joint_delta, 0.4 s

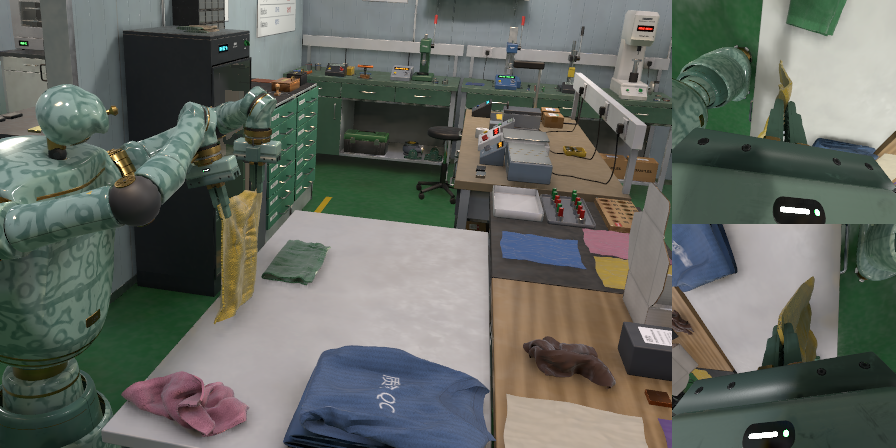R joints 117 -4 -71 86 140 -139 52, 454 81 1112, 29 0 -96, -96 -1 -29, 3. L joints 132 57 -93 103 164 -137 12, 459 296 1111, 0 0 -100, 100 0 0, 4. Torso joints 249. Base. Camera 974 -1239 1599, -18 92 -34, 98 21 5

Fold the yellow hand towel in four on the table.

R500500500500500500499497 L500500500500501499499497 B500500500
